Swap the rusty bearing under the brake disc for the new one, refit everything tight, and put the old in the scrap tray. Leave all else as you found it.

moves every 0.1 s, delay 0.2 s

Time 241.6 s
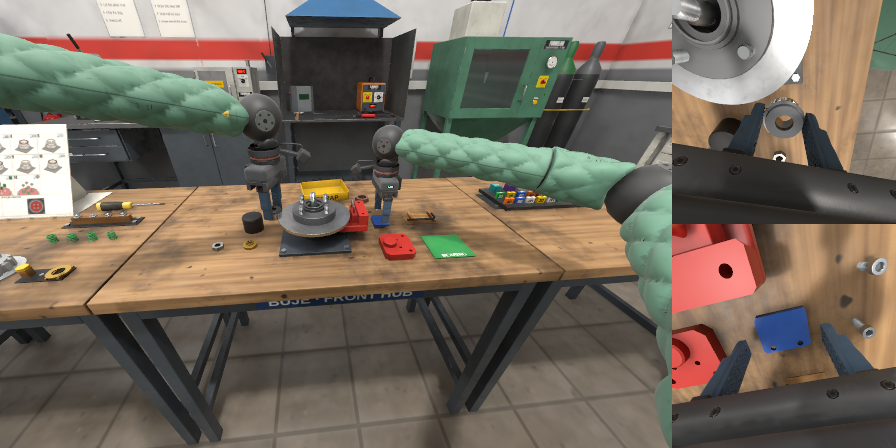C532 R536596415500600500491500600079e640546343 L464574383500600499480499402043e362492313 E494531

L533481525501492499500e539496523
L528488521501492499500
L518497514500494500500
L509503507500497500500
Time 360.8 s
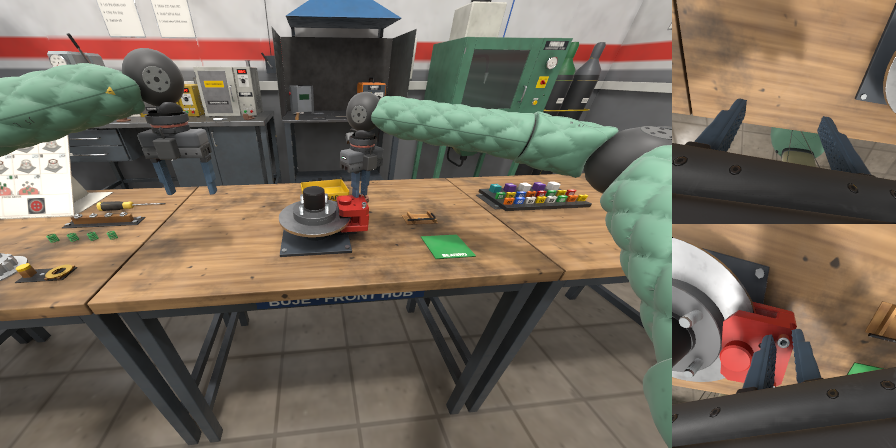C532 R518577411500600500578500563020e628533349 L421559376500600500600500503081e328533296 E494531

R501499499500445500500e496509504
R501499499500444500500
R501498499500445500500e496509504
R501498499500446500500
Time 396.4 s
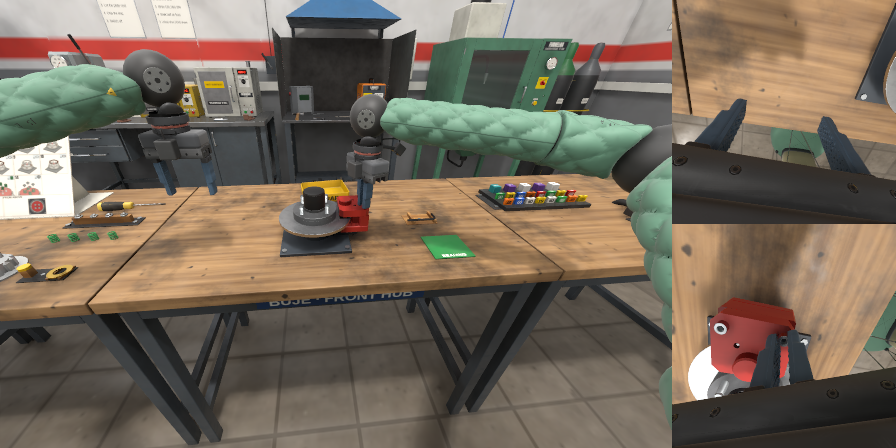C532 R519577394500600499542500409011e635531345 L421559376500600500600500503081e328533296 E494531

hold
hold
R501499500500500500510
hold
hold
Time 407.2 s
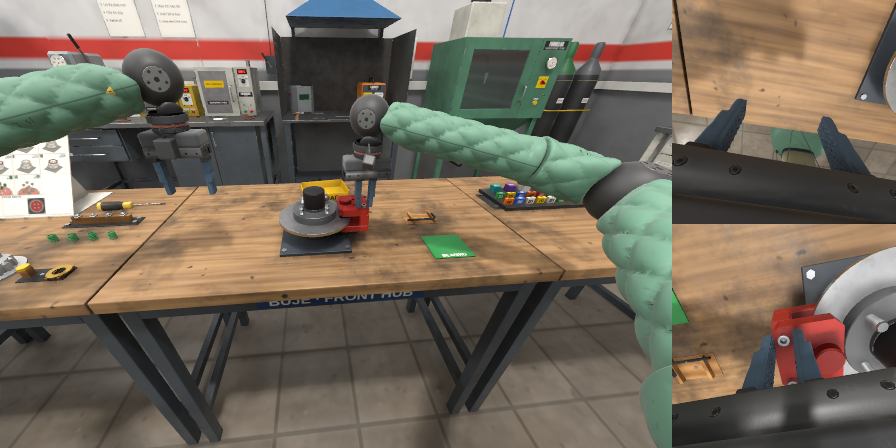C532 R519577395500600500403500475021e634547348 L421559376500600500600500503081e328533296 E494531

R501498499500478500500
hold
hold
R500499499500500501480
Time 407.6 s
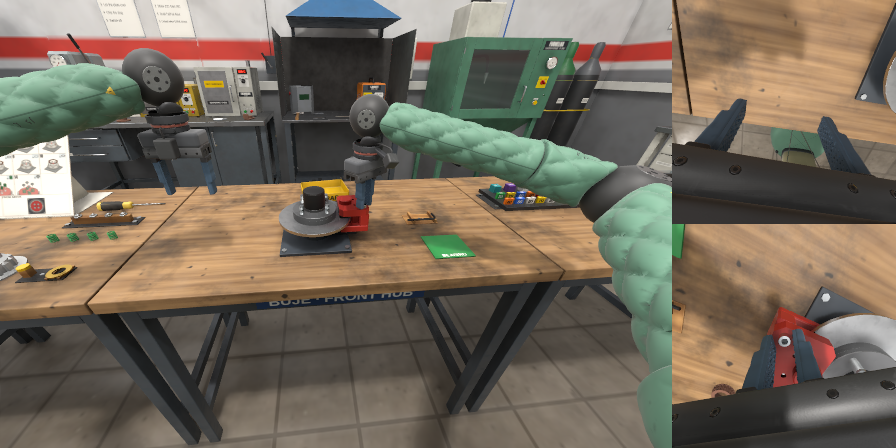C532 R519577395500600500427500431021e633549349 L421559376500600500600500503081e328533296 E494531

hold
R501499499
hold
R501499499501512500500
R501499499500532500500e498497501
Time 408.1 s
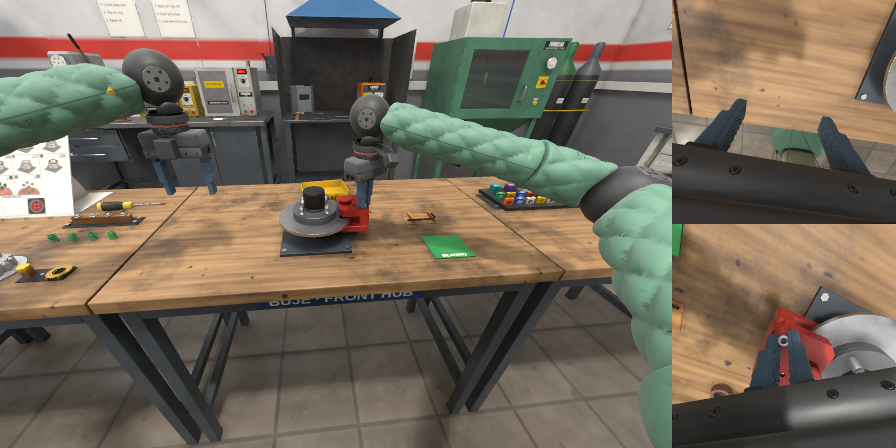C532 R519577395500600500427499431011e634549349 L421559376500600500600500503081e328533296 E494531

R501499499500547500500
R501499499500552500500
R501499499500553500500e498497501
R501499499500552500500
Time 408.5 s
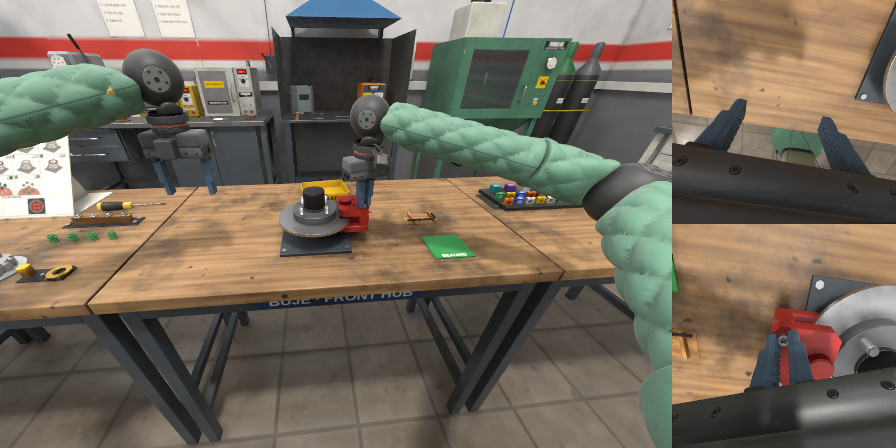C532 R519577395500600500406500465011e634547348 L421559376500600500600500503081e328533296 E494531

R501499499500552500500
R500499499500553500500e496497502
R500499499500552500500
R500499499500553500500e498496501
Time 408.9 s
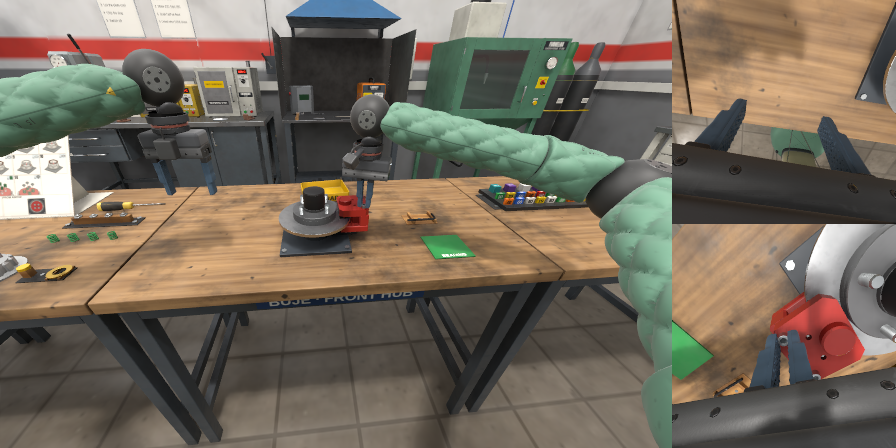C532 R519577395500600500408500540011e634546348 L421559376500600500600500503081e328533296 E494531

R500499499500554500500
R500499499500554500500e497494501
R500499499500554500500
R499499500500553500500
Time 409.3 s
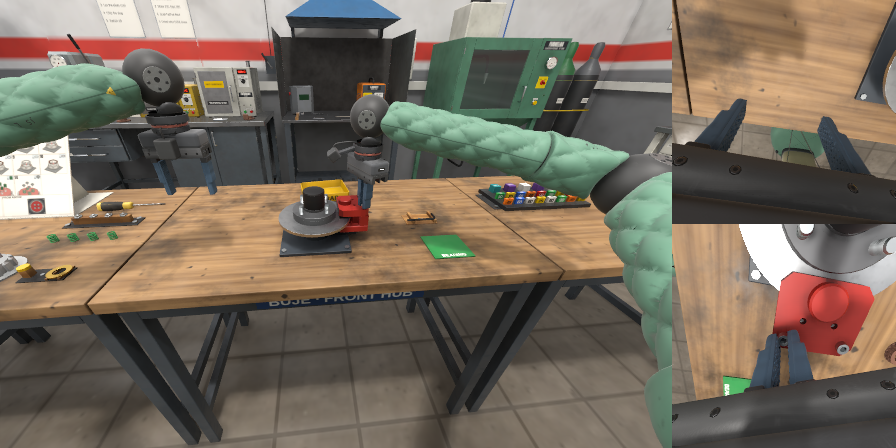C532 R519577395500600500462500592011e635543347 L421559376500600500600500503081e328533296 E494531

R499499500500553501500e496497502
R499499500500553501500
R500499500500552501500e497495501
R500499501500552500500
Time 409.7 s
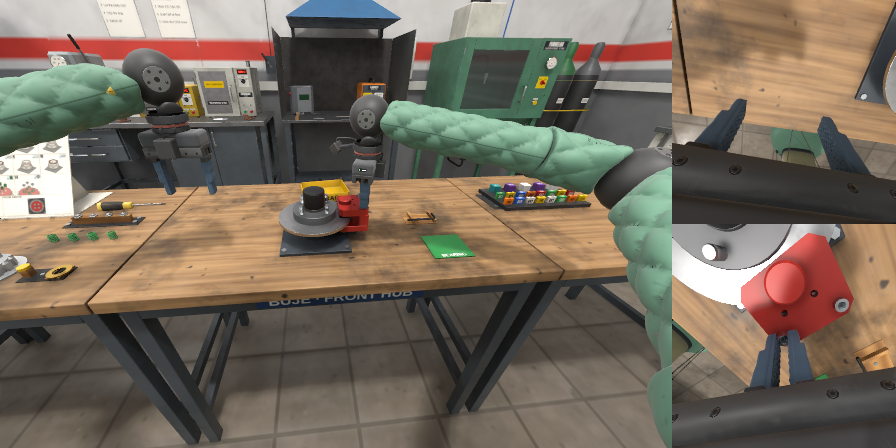C532 R519577394500600500538500593011e635540347 L421558376500600500600500503081e328533296 E494531

R500499501501553500500
R500499501501553500500e497495501
R500499501501552500500
R500499501501553500500e498493500
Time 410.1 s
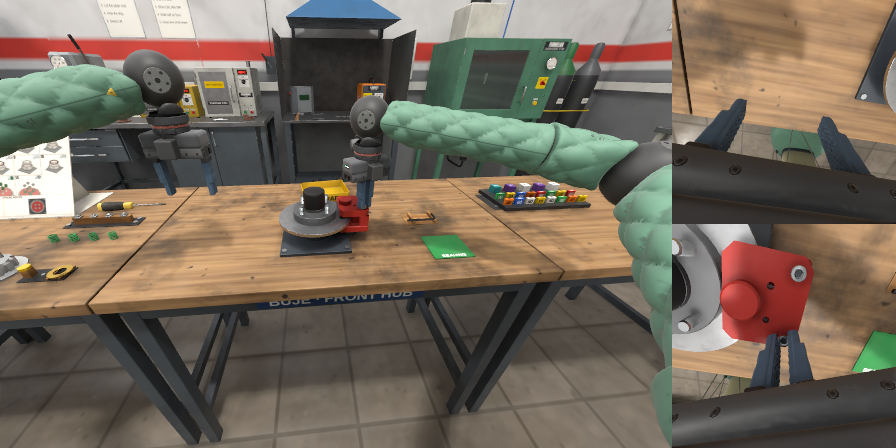C532 R519577394500600499592500540011e635538347 L421559376500600500600500503081e328533296 E494531

R500499501501553500500
R501499501501553500500
R501499501501553500500e496494501
R501499501501553500500
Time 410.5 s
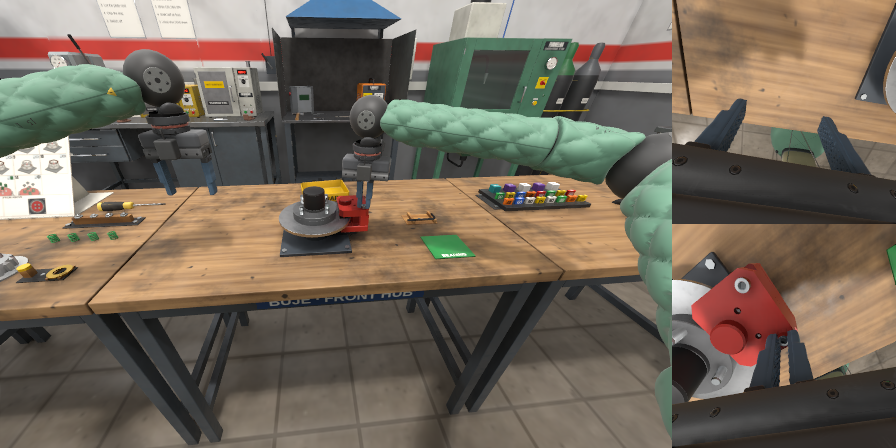C532 R519577394500600499594500465011e635534346 L421559376500600500600500503081e328533296 E494531

R501499501501553500500e497492500
R501499501501553500500
R501499500500543500500
R501499500500523500500
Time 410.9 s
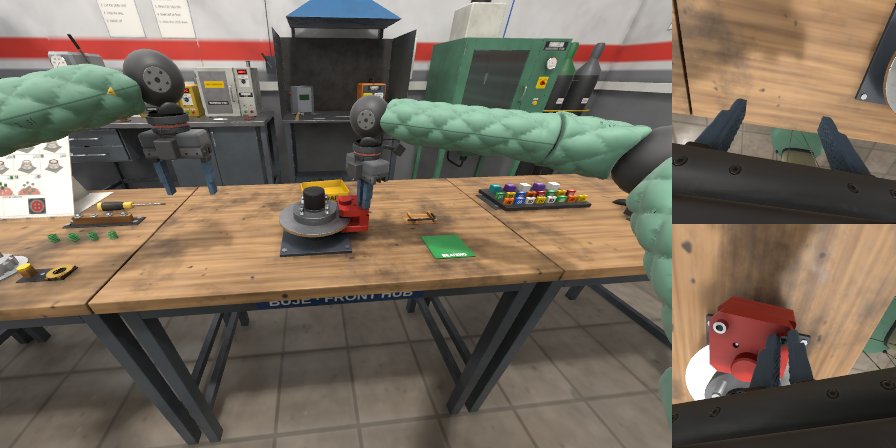C532 R519577394500600500544500410011e635530345 L421559376500600500600500503081e328533296 E494531

hold
hold
R501499500501500500510
R501499500501500500508
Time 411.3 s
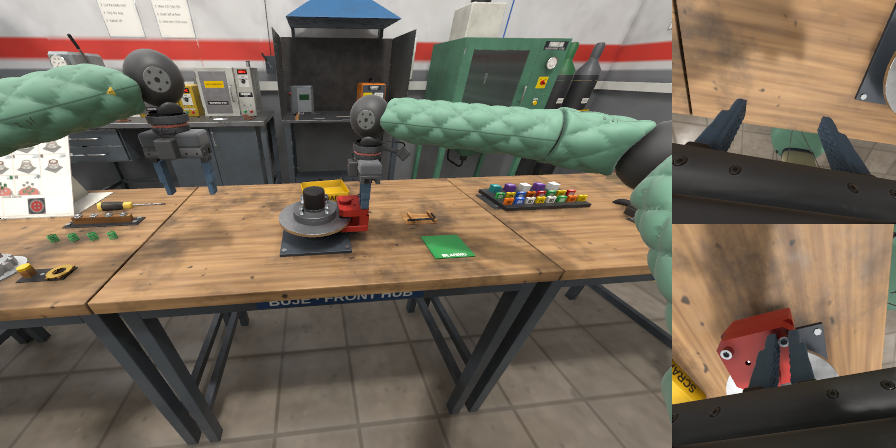C532 R519577394500600499507500400012e635529344 L421559376500600500600500503081e328533296 E494531

hold
hold
hold
hold
